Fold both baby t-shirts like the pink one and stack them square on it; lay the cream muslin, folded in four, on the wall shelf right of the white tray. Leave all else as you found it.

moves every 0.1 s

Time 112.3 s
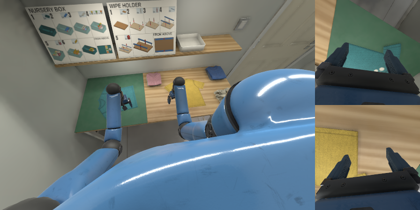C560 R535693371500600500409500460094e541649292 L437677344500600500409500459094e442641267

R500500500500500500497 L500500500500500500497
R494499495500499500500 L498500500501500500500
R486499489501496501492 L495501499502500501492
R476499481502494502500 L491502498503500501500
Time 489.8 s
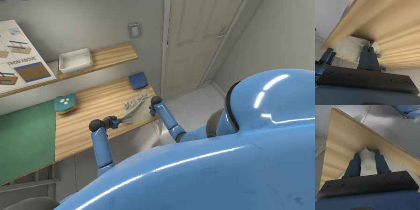C560 R492713350491599505456500410038e537652278 L427695327525585546412500547003e444652226

hold
R501503499499500500495
hold
hold
R500503499500500500500
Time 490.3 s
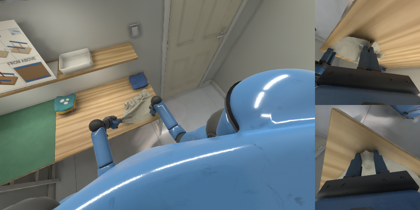C560 R492713350491599505456500410033e537652278 L427695327525585546412500547003e444652226

R500503499500500500493
hold
hold
hold
R501503500499500500494
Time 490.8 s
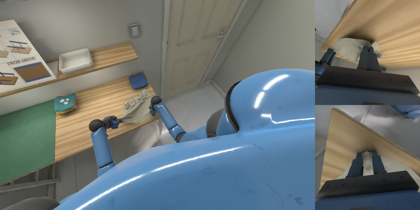C560 R492713350491599505456500410026e537652278 L427695327525585546412500547003e444652226

hold
hold
R500503499500500500500
R500503499500500500494
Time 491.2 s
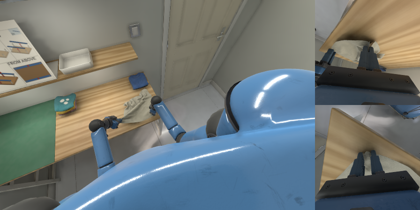C560 R492713350491599505456500410015e537652278 L427695327525585546412500547003e444652226

hold
hold
hold
R501503499500500500494
hold
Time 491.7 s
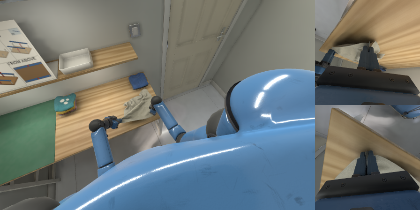C560 R492713350491599505456501410008e537652278 L427695327525585546412500547003e444652226

hold
R501503499499500500500
R501503499499500500497
hold
R500503499500500500505
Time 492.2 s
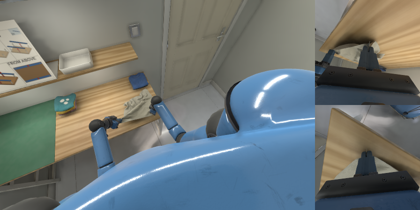C560 R492713350490599505456500410002e537652278 L427695327525585546412500547003e444652226

hold
R501503499500500500495
hold
hold
hold
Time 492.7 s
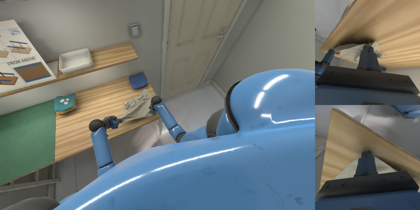C560 R492713350490599505456501410002e537652278 L427695327525585546412500547003e444652226

hold
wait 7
R499497501500499502500 L500498501
R498489502501498505500 L500496501500499500500
R497480503503498507500 L500493500
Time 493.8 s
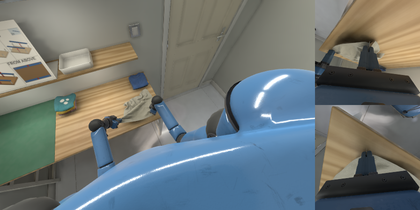C560 R491712350488599505457500410002e538652277 L427694327525585546412500547003e444652226

R497474503504497509500 L501491500500499500500
R497472503504497510500 L500489500500498500500
R497472503504497510500 L500487501501498500500
R497472504504497509500 L500486502502498499500
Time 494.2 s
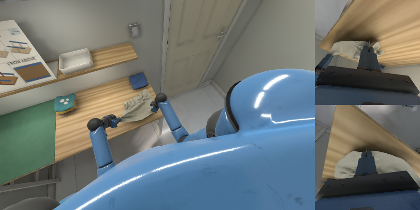C560 R490699352472595511461499408002e540652274 L427689327523585547410500544003e443652226

R497472505504498509500 L499485502502499499500
R497472506503498509500 L498484502503499498500
R497472505503498510500 L498482502505499498500
R497472506504498510500 L498480502505500498500
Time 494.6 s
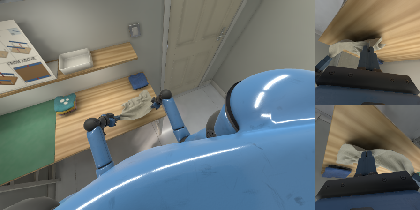C560 R489688353461591514464499407002e541652272 L426683328524582551410500543003e444652226

R497472505503499509500 L498478503505500498500
R497472505503499509500 L498477504505499498500
R498472506503498509500 L498477503504499498500
R498472505503498509500 L498476503504499497500
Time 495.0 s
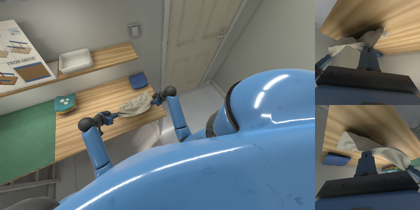C560 R488676356448583518466499406002e541652273 L425673329526577558409500542003e443652227

R498472504503498509500 L498475503505499497500
R498473503504498509500 L499475502505499498500
R499472502504499509500 L499474501505500498500
R500472500503499509500 L500474500505500498500
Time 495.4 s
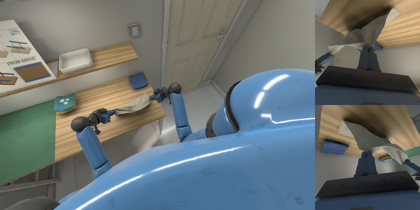C560 R487662358435573521469500405002e541652274 L425661330529571564409500541003e442652229

R500472500502499508500 L500474500506500497500
R500472500502500507500 L500474500506500497500
R500472499502500507500 L500474499506500497500
R500471499502500507500 L501473498507500497500
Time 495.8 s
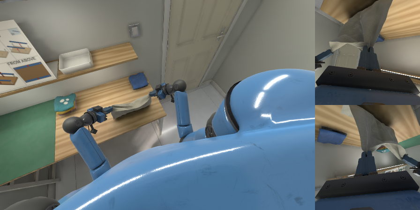C560 R487649357427564523469500405002e542652276 L425649330532564570409500541003e441652230

R500471499502500507500 L501472498507500497500
R500472498502500507500 L501471498507500497500
R501472497502500507500 L501471498507500497500
R502471497502500507500 L501470497507500497500
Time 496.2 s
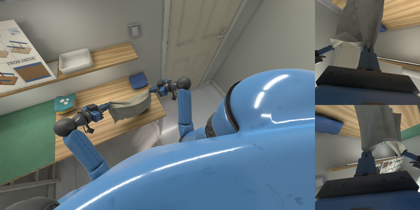C560 R487636357421555525469500405002e542652278 L425636329534555576409500541003e440652231

R501473497502500507500 L502471497506500497500
R501478497502500506500 L501476498505500498500
R501485498502499504500 L501484498504500499500
R500492499 L501492499502500499500
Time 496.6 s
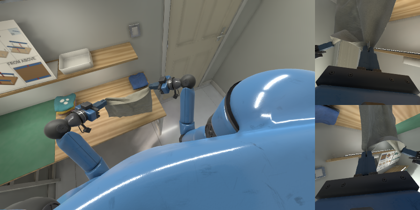C560 R488627355417548527469500405002e542651280 L425626328535548580409500540003e439652232

hold
R500500500
hold
hold
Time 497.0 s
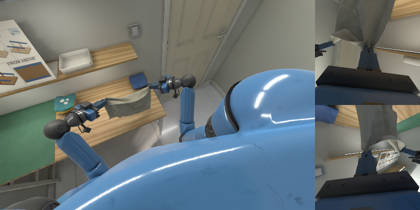C560 R488626355416547527470500405002e542651280 L426625328536547581409500541003e439652232

hold
hold
hold
hold
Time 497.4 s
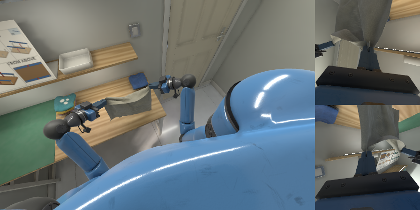C560 R488626355416547527470500405002e542651280 L426625328536547581409500541003e439652232

hold
hold
hold
hold
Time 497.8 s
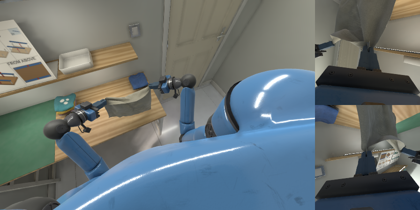C560 R488626355416547527470500405002e542651280 L426625328536547581409500541003e439652232

hold
hold
hold
hold
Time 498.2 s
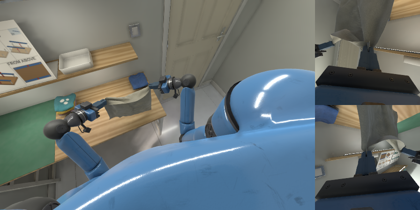C560 R488626355416547527470500405002e542651280 L426625328536547581409500541003e439652232

hold
hold
hold
hold
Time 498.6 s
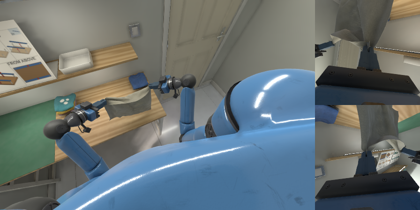C560 R488626355416547527470500405002e542651280 L426625328536547581409500541003e439652232

hold
hold
hold
hold
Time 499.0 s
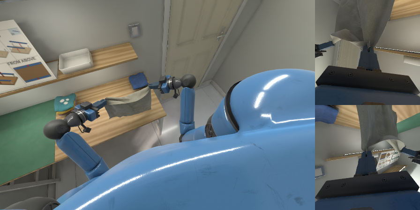C560 R488626355416547527470500405002e542651280 L426625328536547581409500541003e439652232

hold
hold
hold
R502500498 L500500498500501500500
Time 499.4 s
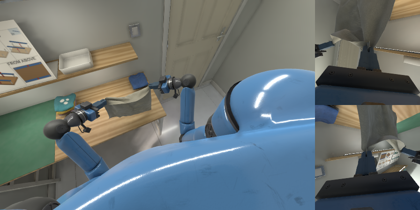C560 R488626355416547527470500405002e542651280 L426625328536547581409500541003e439652232

R503501497500499500500 L499501495
R505501496 L499501493500502500500
R506501495500498500500 L500501492
R506501494500498500500 L500502491500502500500
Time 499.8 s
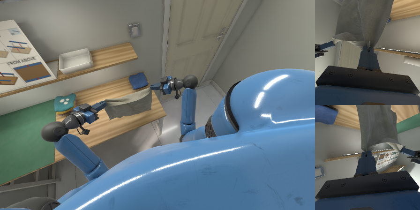C560 R490627354415547525472500404002e542652279 L425626325538547580410500543003e439652231

R507501494500498500500 L500503491500503500500
R507501495500498501500 L500502492500503500500
R506502495500498500500 L500502492500502500500
R504501496500498500500 L499502493500502500500
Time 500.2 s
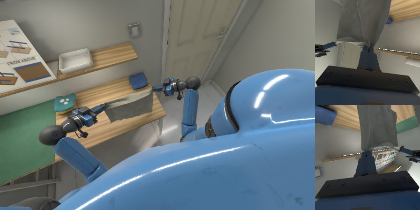C560 R493627351415547522475500403002e543652277 L425627321541547578411500546003e440652229

R503500497 L499501495
R502500498500499500500
hold
R500500500
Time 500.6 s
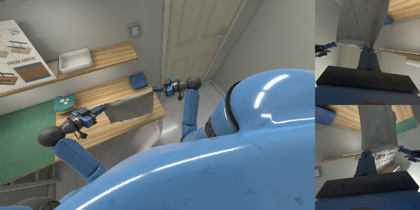C560 R493627351414547521476500403002e543652277 L425627320542547578412500547003e440652229

hold
L500500500
R500500500
hold
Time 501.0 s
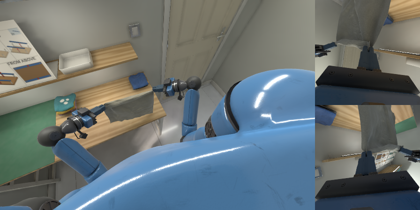C560 R493628351414547521476500403002e543652277 L425627320542547578412500547003e440652229

hold
hold
hold
hold
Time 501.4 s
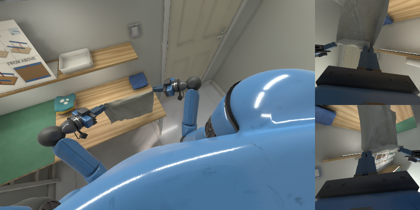C560 R493628351414547521476500403002e543652277 L425627320542547578412500547003e440652229

hold
hold
R499505501500501499500 L500505501499499501500
R498512503499501497500 L500512503498499501500
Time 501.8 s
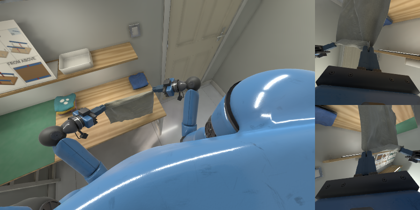C560 R493628351415547522475500403002e543652277 L425628320541548578411500547003e441652229

R496517505499502496500 L499517506497498502500
R495519507499502496500 L497519509496497502500
R495518510499502496500 L496518511496498502500
R494516513499502496500 L495517513497498502500
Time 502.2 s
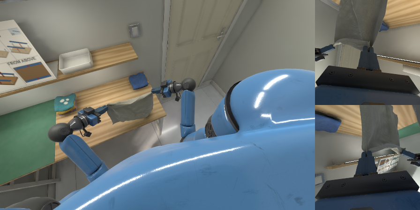C560 R491637355419554523472500404002e543652276 L424637325537553576410500544003e441652228

R493515515499502497500 L493515515497498501500
R493514517500502498500 L492513517497499501500
R492513519500502497500 L492513518498499501500
R492512519499501497500 L492513518498498501500
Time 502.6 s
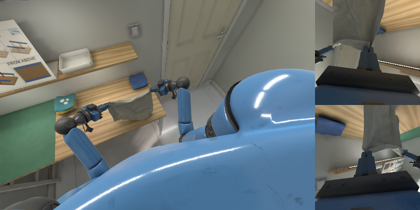C560 R487644363422557525470500405002e542652279 L421644333535557575409500542003e439652232

R492512518499501498500 L491512518498498501500
R492513518500501498500 L491512518498499501500
R492513518500501498500 L492513518498499501500
R493512517499502498500 L492513517498499501500
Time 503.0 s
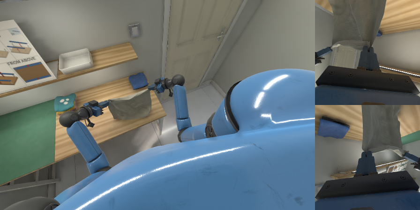C560 R484649371424560525468500405002e540651285 L417650341533560573408500540003e436651237

R493513517499502498500 L492513517498499501500
R492513517500501498500 L492512517498499501500
R492512518500501498500 L492512517498498501500
R492512517499501498500 L492512517
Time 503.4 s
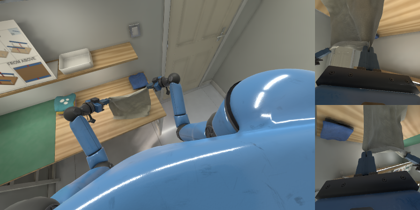C560 R480655379426562526467500406002e539649290 L413655349530562572408501539003e433650243

R493513517499501498500 L492513517499499501500
R493513518500501498500 L492513517498499502500
R492513517500501498500 L492513517498499501500
R492513517500501498500 L492513517498499501500
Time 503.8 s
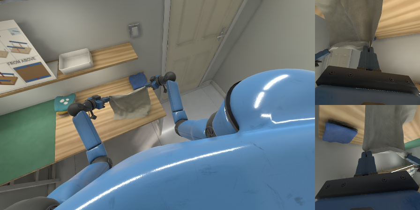C560 R477662387428565526466500406002e536647296 L410661357529565571407500538003e431648248

R493513517499501498500 L492513517498499501500
R493513517499501498500 L493513517
R493513517 L492513517499499501500
R493513517500500498500 L492513516498499501500
